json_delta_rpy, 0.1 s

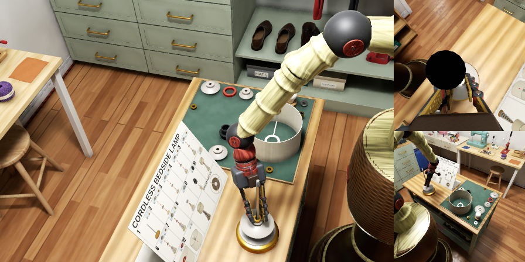R 479 242 122, -23 37 -90, 85 53 0, 25. Base. Camera 385 994 1383, 21 -63 -75, -97 -21 -9

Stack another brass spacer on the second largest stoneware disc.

{"arm": {"position": {"x": 0.4, "y": 0.0, "z": 0.0}, "grip": 0.28}}
